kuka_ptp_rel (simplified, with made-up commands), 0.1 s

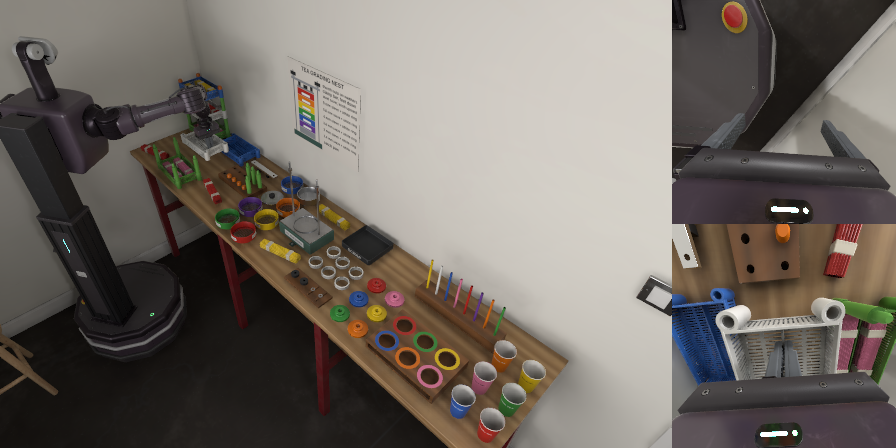R joints 103 55 -121 89 -69 7 66, 504 -352 897, 1 0 -100, -84 54 -1, 2. L joints 8 21 -119 31 3 -8 117, 74 293 393, 0 0 -100, 0 100 0, 110. Torso joints 745. Base. Camera -1234 -1417 2101, 73 18 -66, 24 -97 0

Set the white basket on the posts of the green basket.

R: PTP_REL {A1 1.62, A2 0.56, A3 0.80, A4 0.76, A5 -2.13, A6 0.55, A7 -0.03}
R: GRIP(0.0)
